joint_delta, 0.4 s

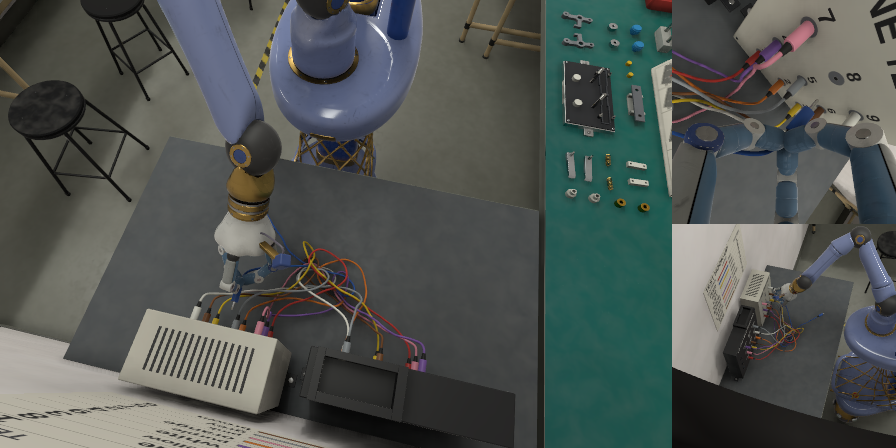R joints 45 41 57 118 83 -33 -34, 600 -16 170, 56 -7 -83, 32 -90 29, 0, tips 0 -7 133, 6 4 130, -6 7 133. Torso joints 576. Base. Camera 727 165 809, -39 -7 -92, -22 98 2

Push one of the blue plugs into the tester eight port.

R486524487470498501484499t500511491i490493491m514488486
